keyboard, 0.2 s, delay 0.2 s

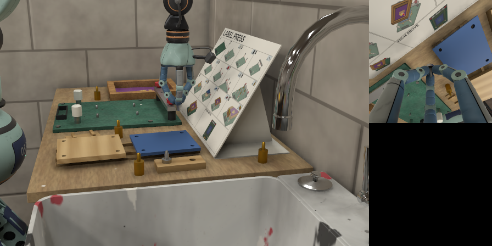R -17 286 1110, 0 100 -1, -79 -1 -61, 7, tips 0 -11 146, 11 6 147, -10 5 147. Base. Camera 391, 0 30 95, 100 -1 0

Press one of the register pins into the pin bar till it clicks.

> a10 r9 w52 q2 x7
